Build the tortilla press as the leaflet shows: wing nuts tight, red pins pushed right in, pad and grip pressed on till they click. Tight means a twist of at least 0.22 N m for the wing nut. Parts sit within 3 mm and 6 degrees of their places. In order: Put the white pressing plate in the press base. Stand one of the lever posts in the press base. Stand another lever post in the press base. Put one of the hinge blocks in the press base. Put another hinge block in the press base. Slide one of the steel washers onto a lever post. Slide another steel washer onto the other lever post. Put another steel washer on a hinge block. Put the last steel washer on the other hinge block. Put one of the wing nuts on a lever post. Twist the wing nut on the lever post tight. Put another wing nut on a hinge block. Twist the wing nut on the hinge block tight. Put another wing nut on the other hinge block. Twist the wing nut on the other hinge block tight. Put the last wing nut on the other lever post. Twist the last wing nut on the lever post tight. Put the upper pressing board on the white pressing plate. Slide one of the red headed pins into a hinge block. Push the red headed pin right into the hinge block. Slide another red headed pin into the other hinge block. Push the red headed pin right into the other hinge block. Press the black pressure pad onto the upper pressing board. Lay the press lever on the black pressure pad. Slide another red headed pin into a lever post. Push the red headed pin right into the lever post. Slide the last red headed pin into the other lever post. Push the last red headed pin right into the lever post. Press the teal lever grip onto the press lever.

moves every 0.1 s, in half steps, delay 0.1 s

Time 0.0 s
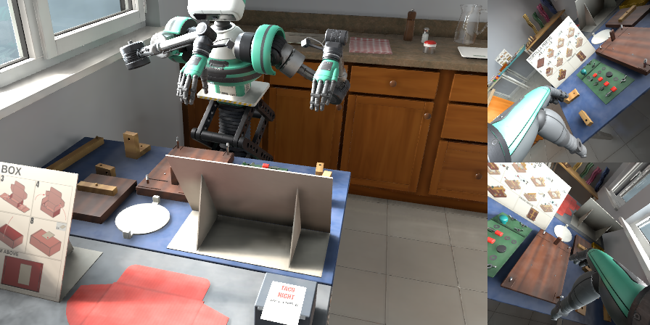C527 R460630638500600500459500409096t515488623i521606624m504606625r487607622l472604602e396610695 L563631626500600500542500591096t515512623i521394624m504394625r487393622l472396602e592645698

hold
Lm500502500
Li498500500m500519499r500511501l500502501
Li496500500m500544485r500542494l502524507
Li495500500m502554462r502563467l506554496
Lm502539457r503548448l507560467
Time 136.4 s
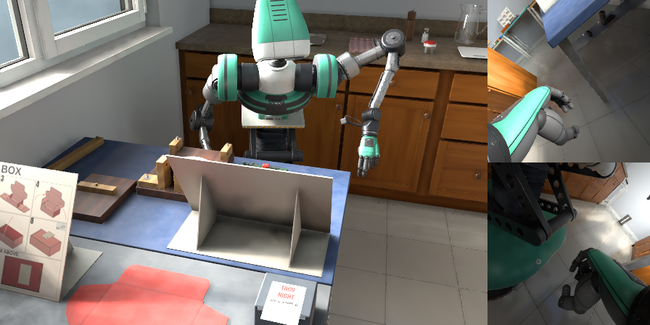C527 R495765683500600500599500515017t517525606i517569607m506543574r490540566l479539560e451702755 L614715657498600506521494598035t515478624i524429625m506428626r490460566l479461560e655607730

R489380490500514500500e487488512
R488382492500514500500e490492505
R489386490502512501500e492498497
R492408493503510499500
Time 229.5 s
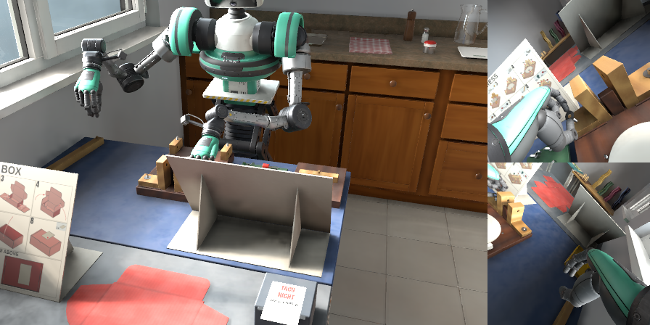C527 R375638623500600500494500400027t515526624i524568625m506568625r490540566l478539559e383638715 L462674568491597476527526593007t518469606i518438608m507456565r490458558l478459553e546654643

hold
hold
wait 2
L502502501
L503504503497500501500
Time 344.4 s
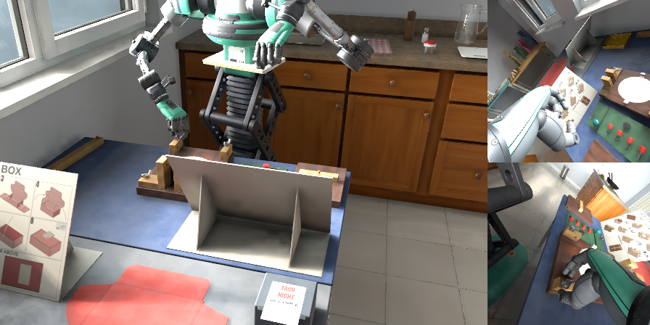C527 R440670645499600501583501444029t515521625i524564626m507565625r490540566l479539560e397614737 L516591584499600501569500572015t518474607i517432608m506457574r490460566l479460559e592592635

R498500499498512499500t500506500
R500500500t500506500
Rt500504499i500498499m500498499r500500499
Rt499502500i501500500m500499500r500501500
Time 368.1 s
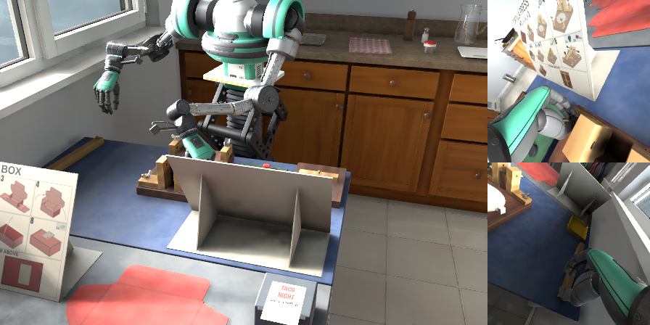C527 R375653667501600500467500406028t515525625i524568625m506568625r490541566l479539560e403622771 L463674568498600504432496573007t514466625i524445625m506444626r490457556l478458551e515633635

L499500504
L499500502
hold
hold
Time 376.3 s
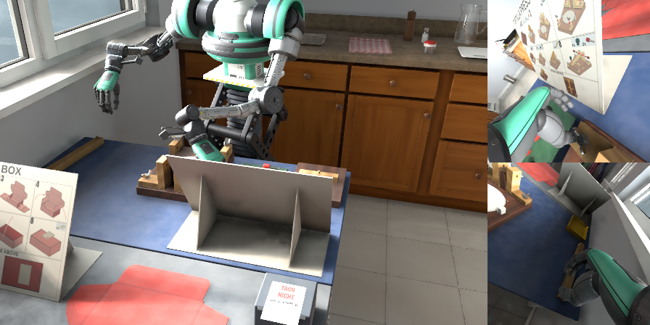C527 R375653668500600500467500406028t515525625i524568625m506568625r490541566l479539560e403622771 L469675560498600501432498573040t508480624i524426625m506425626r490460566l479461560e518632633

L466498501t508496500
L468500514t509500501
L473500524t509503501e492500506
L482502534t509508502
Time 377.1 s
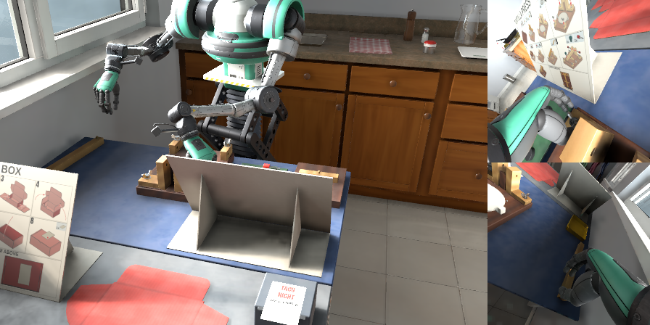C527 R375653668501600500467500406028t515525625i524568625m506568625r490541566l479539560e403622771 L465675568498600501432498573041t522482624i524426625m506425626r490460566l479461560e517634637

L534500501t494503500
L531502490t493500500
L524500485t494498500
L514500490t495496500
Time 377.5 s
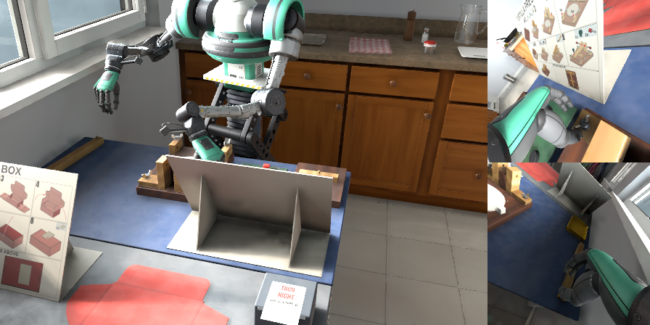C527 R375653668501600500467500406028t515525625i524568625m506568625r490541566l479539560e403622771 L471675567498600501432498573047t516487625i524426625m506425626r490460566l479461560e522636637

L501500498500504500500t496494500
L487500506500516500500t497492500
L480498510496528499500t500499500i500504500m500506499
L478498509491536495500t502502499i500510500
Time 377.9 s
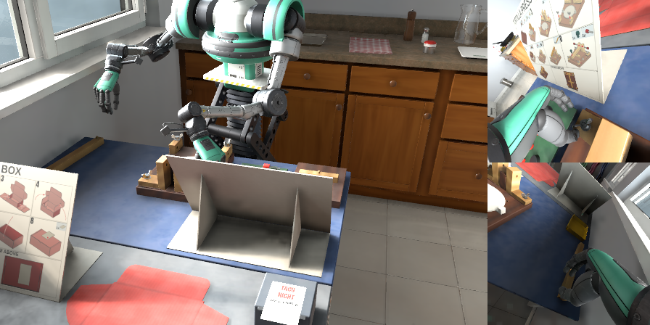C527 R375653667501600500467500406028t515525625i524568625m506568625r490541566l479539560e403622771 L469675567498600500440499580040t512482625i524427625m506427626r490460566l479461560e524637638

L478498507487542494500t502503500i500505500m500506500
L482500504484546492500i500505500m500505500e547506493
L486500504481548493500t501498500i500501500m501500500e559504489
L489500507482548496500t501492499i499503499m500501499r500500499l500500499
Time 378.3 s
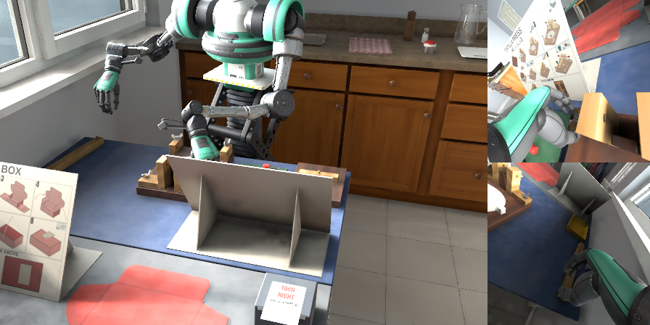C527 R375653668501600500467500406028t515525625i524568625m506568625r490541566l479539560e403622771 L465675568502599488470512594036t514485625i524434625m506433625r490460566l479461560e533639637

L493500508484546497500t501495500i500501500m500502500r500499500l500500501
L495500509486538497500t500492500r500499500l500500501
L496500505489524501500t500495500r500500501
L497500501496510501500t500495500
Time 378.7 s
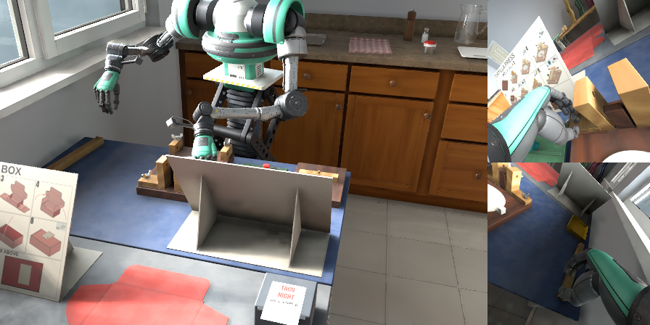C527 R375653668501600500467500406028t515525625i524568625m506568625r490541566l479539560e403622771 L464675569499597477496523597026t515476624i524435625m506435625r490459566l479461560e543639637

L500500500t500495500l500500499
Lt500497499i500502499m500502499r500500499
L501500498t501493498i499504499m500504499r500500497l500500498
Lt501489497i499505499m500505498l501500497
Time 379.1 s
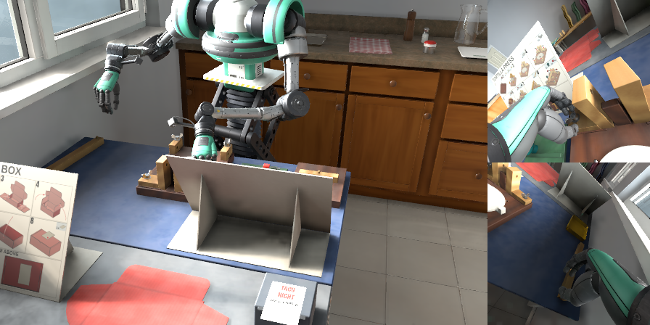C527 R375653668501600500467500406028t515525625i524568625m506568625r490541566l479539560e403622771 L464675570499597477497523597023t515475624i524437625m506437624r490460565l478461559e543639638

Lr500500497
Lr500500497l501499497
Lr500500497
L501498496500504500500r500500497l500500498
L502498494497512501500r500500497l500500498
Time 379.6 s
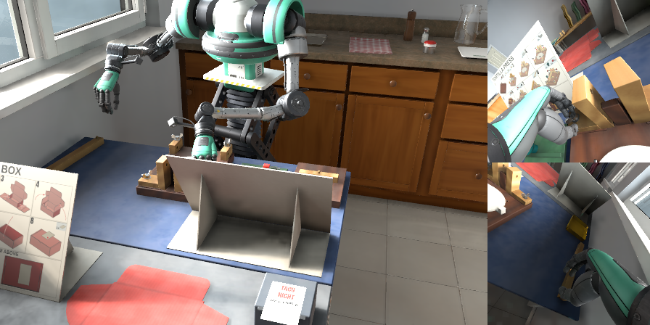C527 R375653668501600500467500406028t515525625i524568625m506568625r490541566l479539560e403622771 L463675570499597477498523597021t515475624i523437625m506441623r490460561l479460555e544639637

L502498494497516501500l500500498
L503498492498518499500r500499497l500499498
L501498492498522499500l500499498
L501498492500530500500
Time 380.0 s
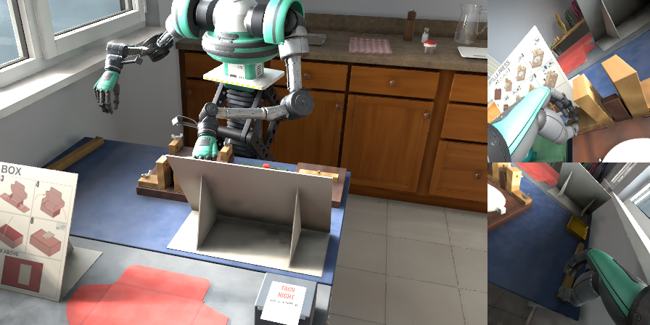C527 R375653668500600500467500406028t515525625i524568625m506568625r490541566l479539560e403622771 L464675569496597477510524597021t516475624i523438625m506441623r490459558l479460552e549638637

L503498492499536502500r499499499l500499499
L503498492497538501500e549478481
L500498494497538501500r499498499
L500498494500538500500
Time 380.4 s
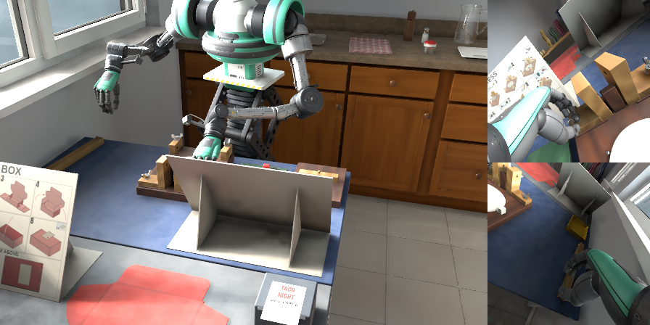C527 R375653668500600500467500406028t515525625i524568625m506568625r490541566l479539560e403622771 L464674569490597478534524591023t519477624i523437625m506441623r490458556l478458551e558634633

L498500493500536500500
L498498493497526501500t496487497
L500498494497518501500
L498500495497516501500
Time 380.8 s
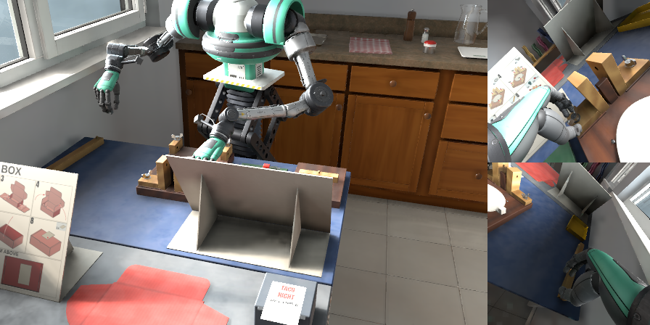C527 R375653668500600500467500406028t515525625i524568625m506568625r490541566l479539560e403622771 L464674569485597481552524582024t522478625i523437625m506441623r490457556l478458551e563631631

L498500495497514501500
L498500495497514501500
L498500495497514501500
L498498495498514499500
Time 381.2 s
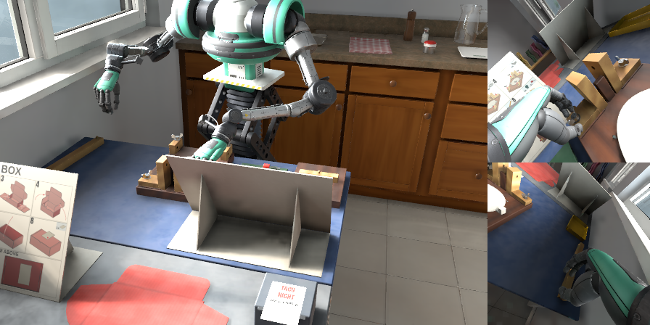C527 R375653668500600500467500406028t515525625i524568625m506568625r490541566l479539560e403622771 L464674569483597482559525577025t524478624i522437625m506441623r490457556l478458551e565628629

L498498495498516499500
L498498495497516501500
L498498495499514502500
L498500495499514502500
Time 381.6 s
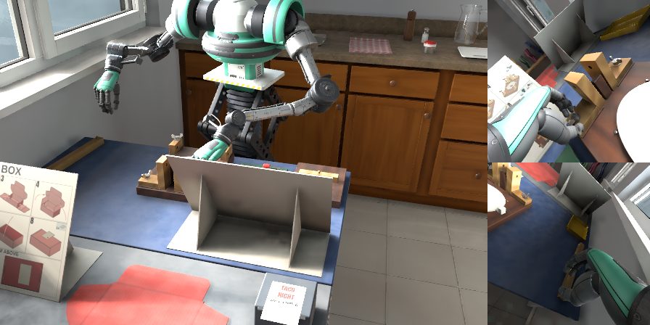C527 R375653668500600500467500406028t515525625i524568625m506568625r490541566l479539560e403622771 L464674569482597484566525571025t526479624i522437625m506441623r490457556l478458551e567626627

L497500497497516501500
L497500497498516499500
L497500497498516499500
L500500500500500500500
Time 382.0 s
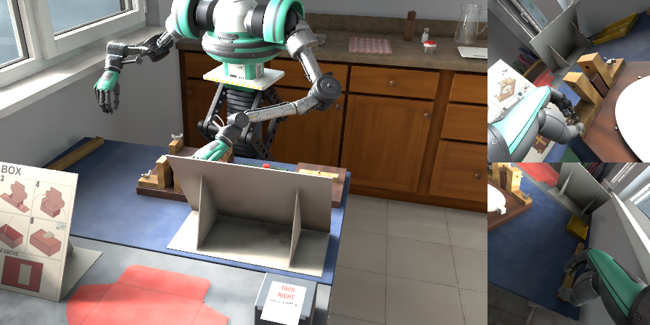C527 R375653668500600500467500406028t515525625i524568625m506568625r490541566l479539560e403622771 L464674569480597486572524565025t527479624i522437625m506441623r490457556l478458551e568623625

L500500500
hold
hold
hold
L494498498499486496500
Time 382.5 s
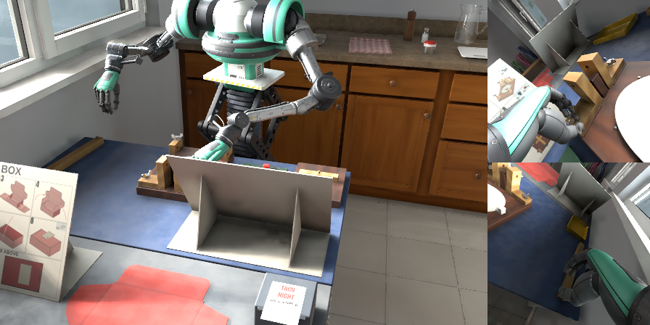C527 R375653668500600500467500406028t515525625i524568625m506568625r490541566l479539560e403622771 L464675569480597486571524566025t526478624i522436625m506441623r490457556l478458551e568624626

L492496497503470492500
L492494497505464491500
L492494497507464492500
L495494496508470494500
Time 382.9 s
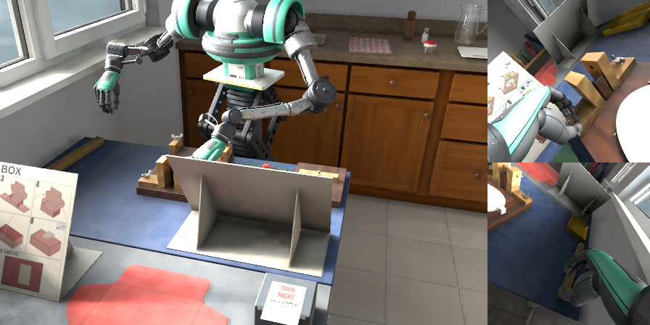C527 R375653668500600500467500406028t515525625i524568625m506568625r490541566l479539560e403622771 L463674569488598486556518581019t519473624i523438625m506441623r490457556l478458551e561629628

L498500499508476496500t499494499i500503499m500502500
L500500500503486497500
Lt499500501i500501500m500500501
Lr500500501
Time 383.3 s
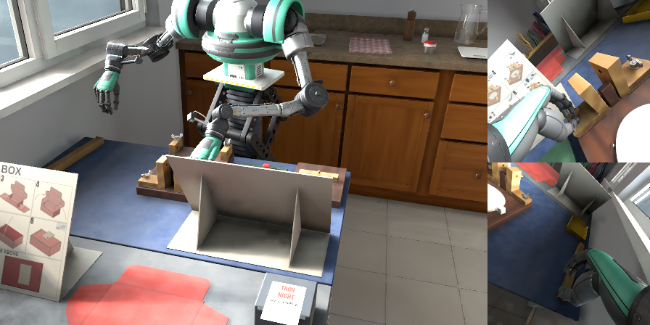C527 R375653668500600500467500406028t515525625i524568625m506568625r490541566l479539560e403622771 L463674568493599489545513589009t516466622i523441624m506442623r490457556l478458551e557631628

Lt499501501r500501502l501501501
Lr500501503l501501502
Li500501501m500500501l501501503
Lt501501500r500501503
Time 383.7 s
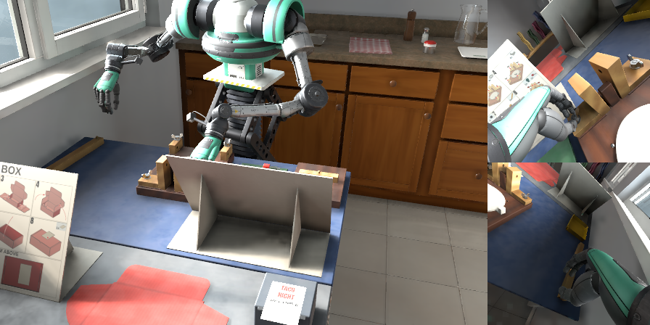C527 R375653667500600500467500406028t515525625i524568625m506568625r490541566l479539560e403622771 L463674568493599489545513589012t515468624i523441624m506441624r490458558l479459553e557631628

Ll500501503
Ll500500501
L500500500500502500500t500499500r500500499
L502500501502504501500t499500500i500499500m500499500l500499498
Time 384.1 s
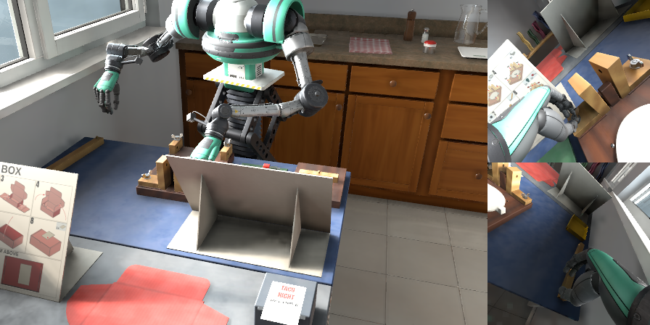C527 R375653667501600500467500406028t515525625i524568625m506568625r490541566l479539560e403622771 L463674568493599489545513588012t516468624i523441625m506441625r490459561l478460555e557631628

L502500501502506501500t499501500i500498500m500498500r500499499
L500500500500510500500t500502500i500497500m500497500
L500500500500516500500t500502500m500497500
L500498500500524500500t500501500i500498500l501500501
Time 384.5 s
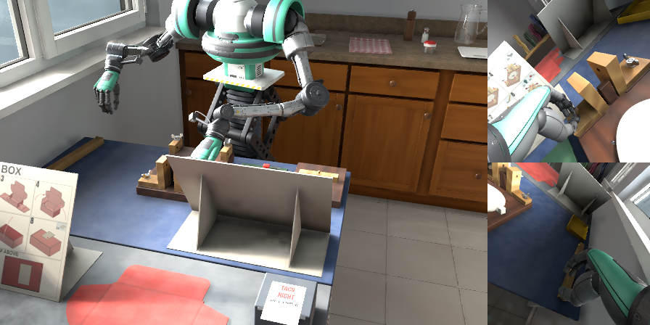C527 R375653668501600500467500406028t515525625i524568625m506568625r490541566l479539560e403622771 L463674568492599491552512585017t515470624i523438626m506438625r490458560l478459553e559629628

L501498498500528500500i500497500m500497500r500501503l501501503
L501500498499528502500
L501500498499528502500
L501500498500528500500
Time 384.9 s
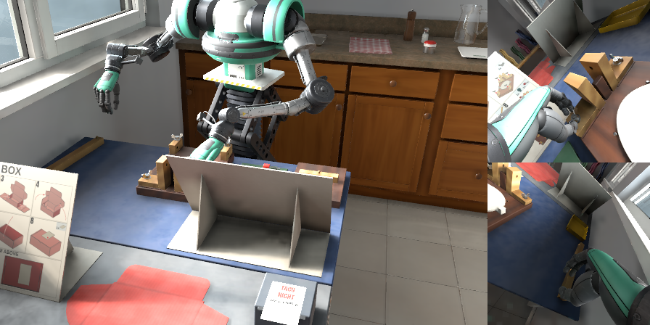C527 R375653668501600500467500406028t515525625i524568625m506568625r490541566l479539560e403622771 L463674568490599492568513572020t516470624i523435626m506436625r490459562l479460556e562626625

L501498498500528500500
L500500500502528501500t498500500
L498500499502528501500
L498500499500528500500i501502499
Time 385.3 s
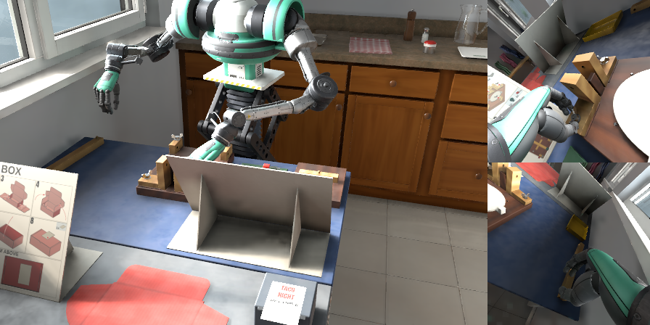C527 R375653667500600500467500406028t515525625i524568625m506568625r490541566l479539560e403622771 L463674568488599494582513556022t517472624i523434626m506435625r490459563l479460556e564622622

L500500500500528500500t497499500
L500500500500528500500t496498500e501480484
L498500499500528500500
L500500500500528500500t495498500i501502500
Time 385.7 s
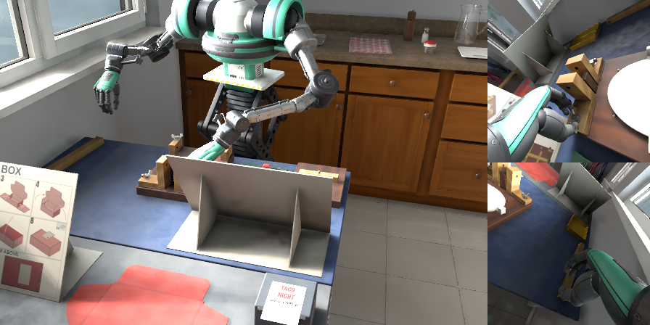C527 R375653667501600500467500406028t515525625i524568625m506568625r490541566l479539560e403622771 L463674568488599496591513538022t517472624i523434625m506435625r490459563l479460556e564618619

L500500500499522502500
L498500499499514502500i500503500
L498500499500510500500t495498499
L500500500500510500500
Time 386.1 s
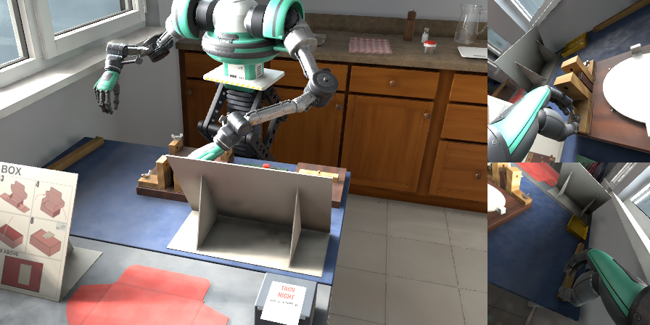C527 R375653668500600500467500406028t515525625i524568625m506568625r490541566l479539560e403622771 L462674568486599497595514527022t517472625i523435626m506435625r490459563l479460556e563618618

L500500500500510500500t494497499
L500500500500510500500
L500500500500510500500t494497499i501503499
L500500500500512500500t493496498
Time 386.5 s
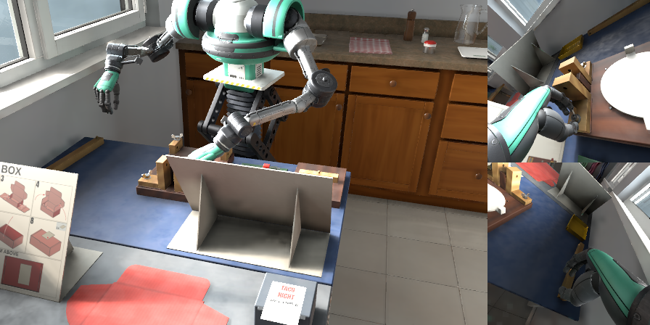C527 R375653668500600500467500406028t515525625i524568625m506568625r490541566l479539560e403622771 L462674568486599498597514521022t517472625i523435626m506435625r490459563l479460556e562618618

L500500500500512500500
L500500500500510500500
L500500500500510500500
L500500500500510500500t492496499
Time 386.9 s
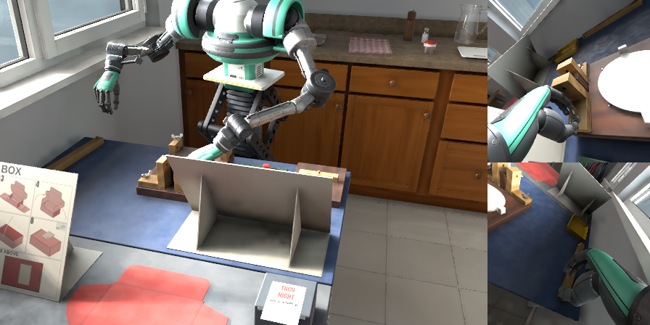C527 R375653667500600500467500406028t515525625i524568625m506568625r490541566l479539560e403622771 L462674568486599499598514514022t516472624i524435626m506435625r490459563l479460556e560618618

Li500504499
Lt492495499
L500500500500502500500t492495498
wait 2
Lt491495498
hold
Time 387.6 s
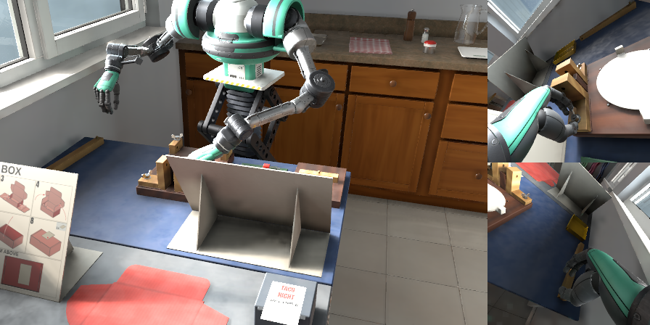C527 R375653668501600500467500406028t515525625i524568625m506568625r490541566l479539560e403622771 L462674568486599499598514512021t516471624i523435625m506435625r490459563l479460556e560618617

hold
L500498500499510502500t491494498
L500498500499516504500i500505498
L501498498501518504500
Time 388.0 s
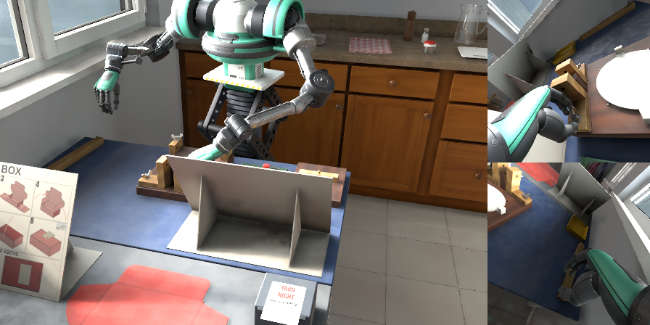C527 R375653668501600500467500406028t515525625i524568625m506568625r490541566l479539560e403622771 L462674568485599500599515508021t515471624i523435625m506435625r490459563l479460556e559618617

L501498498501518504500
L501498498501518504500
L501496498501518504500
L501496498499514504500
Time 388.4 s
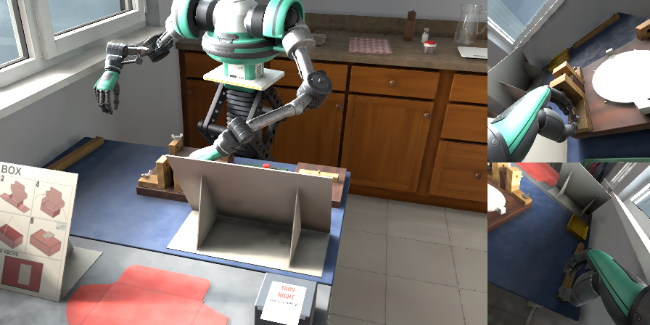C527 R375653668500600500467500406028t515525625i524568625m506568625r490541566l479539560e403622771 L462674568482598502598518496021t515471624i523434625m506435625r490459563l479460556e557619617

L501496498499510504500i501506499
L500498500499508502500t491494498
L500500500500498500500i501507499
hold
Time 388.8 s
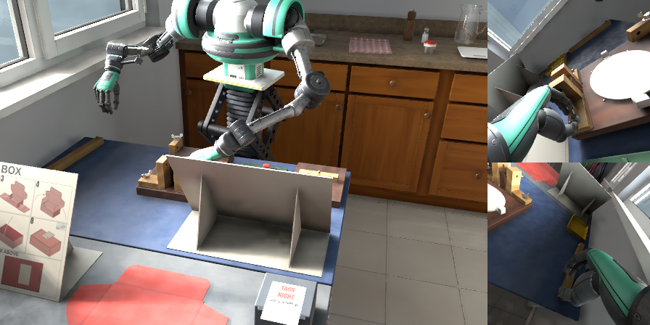C527 R375653668500600500467500406028t515525625i524568625m506568625r490541566l479539560e403622771 L462674568481598502598519491021t516471624i524434626m506435625r490459563l479460556e556619617

Li500507498
Lt491494498
hold
L502500501500496500500t491498498i500503498m500497500r500500501l500500501
L502500501500484500500t490499498m500496500r500500502l500500502
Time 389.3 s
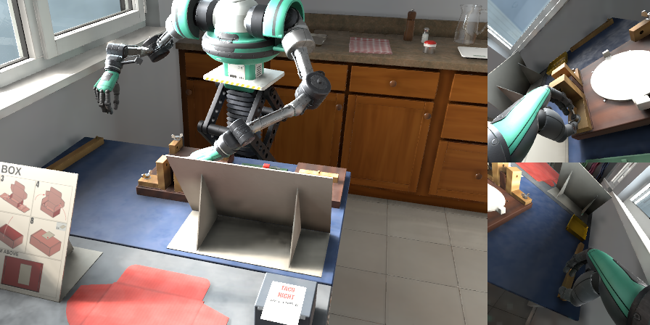C527 R375653668501600500467500406028t515525625i524568625m506568625r490541566l479539560e403622771 L462674568481598502598519494021t515471624i524435625m506435625r490459563l479460556e557619617

L502500501500472500500t491500499i500502499r500500502
L502498501500466500500t492501499r500500502l500500502
L504490501500470500500t494501500i500501500
L509472503500482500500t497501500i499500500r500501501
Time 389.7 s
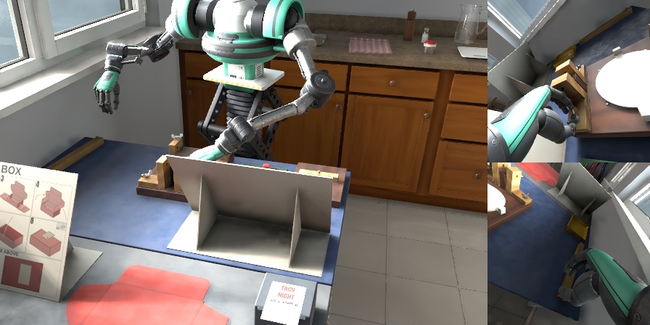C527 R375653668501600500467500406028t515525625i524568625m506568625r490541566l479539560e403622771 L463674568482598498597518515024t509472623i524435625m506432625r490459565l478460559e563618619

L527456507500488500500t500505500i499495500m500496500
L561454515501482498500t506509501i500490500m500493500
L590466523501474496500t507508501i500491501
L605480526502468494500t506505501
